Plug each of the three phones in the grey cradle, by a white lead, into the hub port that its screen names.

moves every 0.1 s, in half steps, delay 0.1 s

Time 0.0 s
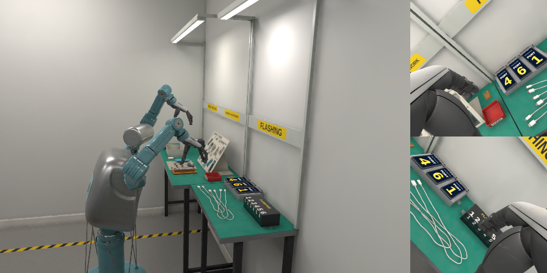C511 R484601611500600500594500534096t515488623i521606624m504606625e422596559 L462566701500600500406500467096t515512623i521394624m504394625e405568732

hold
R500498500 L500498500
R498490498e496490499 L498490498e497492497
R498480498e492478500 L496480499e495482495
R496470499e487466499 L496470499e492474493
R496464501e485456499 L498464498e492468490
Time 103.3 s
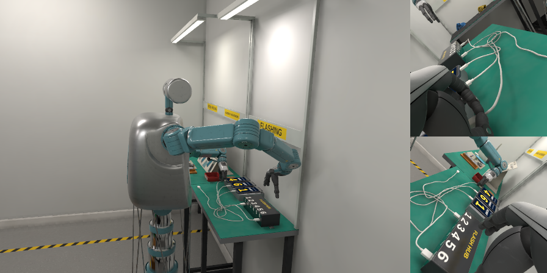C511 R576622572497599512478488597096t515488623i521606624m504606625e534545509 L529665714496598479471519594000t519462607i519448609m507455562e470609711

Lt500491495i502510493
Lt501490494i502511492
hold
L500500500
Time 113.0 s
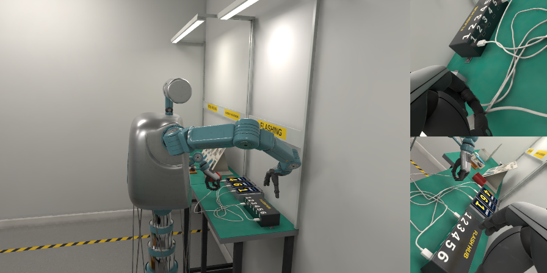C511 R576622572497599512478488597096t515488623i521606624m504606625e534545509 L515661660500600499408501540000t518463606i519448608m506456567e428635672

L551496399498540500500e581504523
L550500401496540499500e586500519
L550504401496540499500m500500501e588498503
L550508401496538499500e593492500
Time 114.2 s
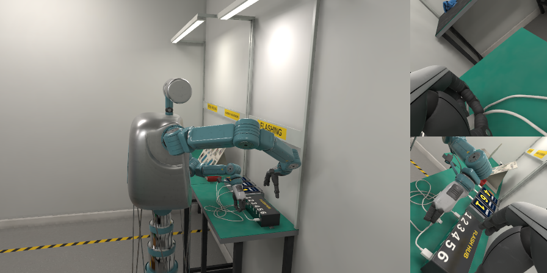C511 R576622572497599512478488597096t515488623i521606624m504606625e534545509 L545666603500600498465502594000t518463606i519448608m506456569e480625667

L527514500e522484495
L516508504500500500500e514490503
hold
Lm500500499
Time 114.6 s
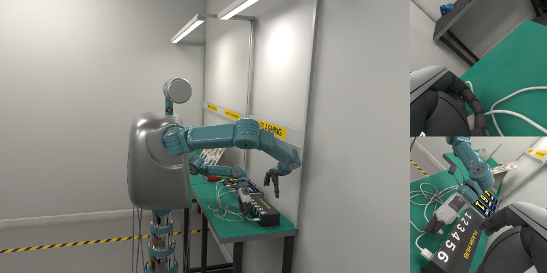C511 R576622572497599512478488597096t515488623i521606624m504606625e534546509 L550669602500600497469503595000t518463606i519448608m506456569e486622665

Lm500500498
hold
L504502499
L510504500e511492505
L512502501e515488508
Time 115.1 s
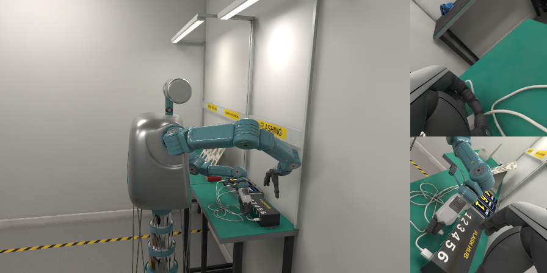C511 R576622572497599512478488597096t515488623i521606624m504606625e534546509 L551669602500600497469503595000t518463606i519448608m506456567e486621665

L510502502e513488507
L508500502
L508500502
L510498502
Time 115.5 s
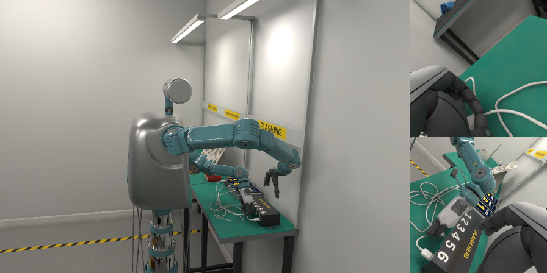C511 R576622572497599512478488597096t515488623i521606624m504606625e534545509 L553670602500600497469503595000t518463606i519448608m506456567e488620666

L509496504
L511496505m500499499
L514498503
L516498504m500500501
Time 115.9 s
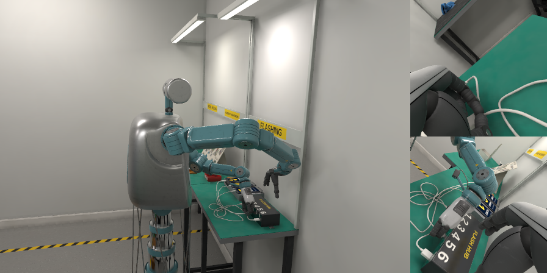C511 R576622572498599512478488597096t515488623i521606624m504606625e534545509 L554669602499600497469503595000t518463606i519448608m506456566e490618665

L519498505e514488503
L521498507e517484506
L523498508m500500501e517484506
L524498510m500500501e514486501
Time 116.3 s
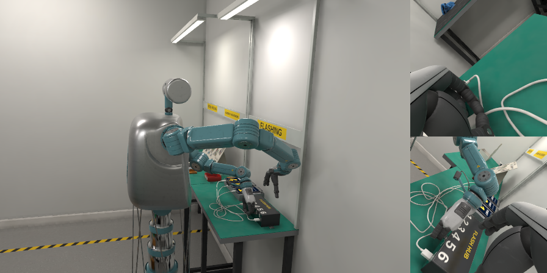C511 R576622572498599512478488597096t515488623i521606624m504606625e534545509 L555669602499600497469503595000t520463606i520448608m506456567e492617666

L526498512e513488499
L522500509m500500501e510488500
L519500509e511488505
L513500507e508490508
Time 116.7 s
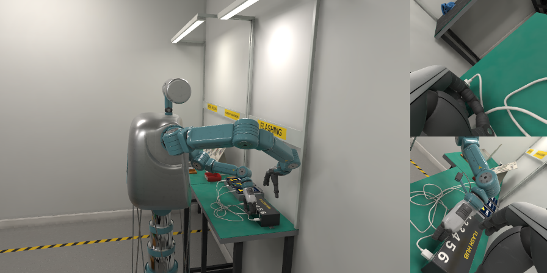C511 R575622572498599512478488597096t515488623i521606624m504606625e534545509 L557669602499600497469503595000t520463606i520448608m506456569e493615666

L507500504e504494511
L500500502
L494500499
L494500499
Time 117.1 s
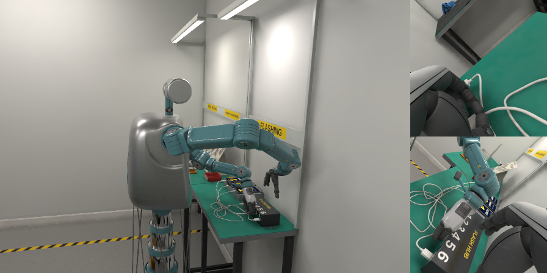C511 R576622572497599512478488597096t515488623i521606624m504606625e534546509 L556669602500600497469503595000t519463606i519448608m506456569e493615668

Lt499494498i500505497
Lt500494497i501506496m500500498
Lt500495498i501505497m500500497
Lm500500498
Lt500499499i500500498m500500501
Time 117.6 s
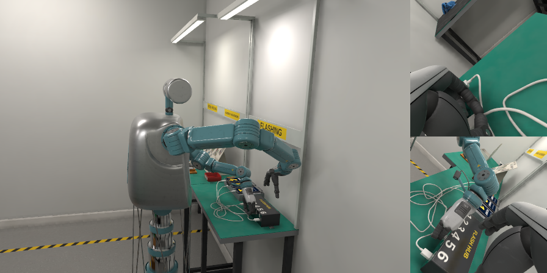C511 R576622572497599512478488597096t515488623i521606624m504606625e534545509 L556669602500600497468503595000t518462606i519448608m506456567e493615668

Lt500506501i499491499m500500505
Lt499511500i498484500
Lt499513501i498485500m500499504
L500500500i499491500m500500502
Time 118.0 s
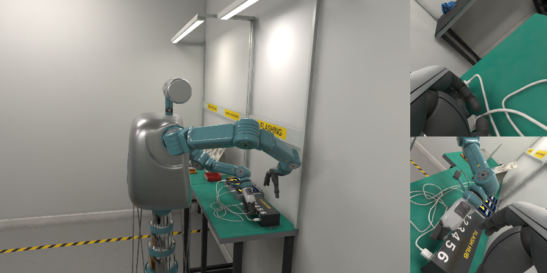C511 R576622572497599512478488597096t515488623i521606624m504606625e534545509 L555669602500600497469503595009t517470607i518436608m507456571e493615668

Lt500504500m500501503
hold
L500498500
L494484501
L486466507
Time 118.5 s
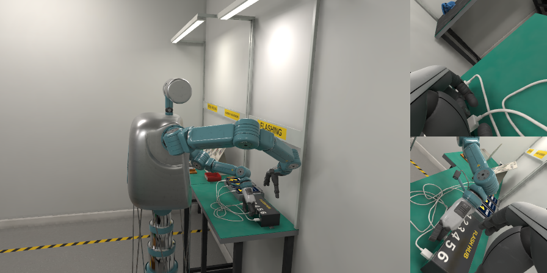C511 R576622572497599512478488597096t515488623i521606624m504606625e534545509 L555669602500600497469503595017t517476607i517431608m507457574e493616668

L474456531
L464456555
L456458574
L452460581
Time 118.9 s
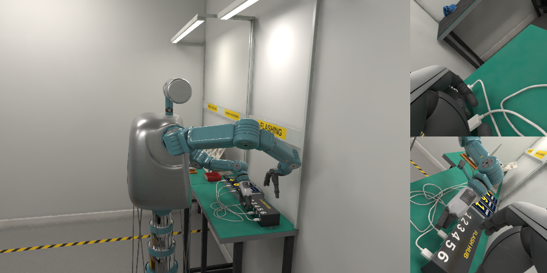C511 R576622572497599512478488597096t515488623i521606624m504606625e534546509 L549660610500600497468503595017t517476607i517431608m507457574e487617682

L451460585
L453460585
L453460585
L453460585
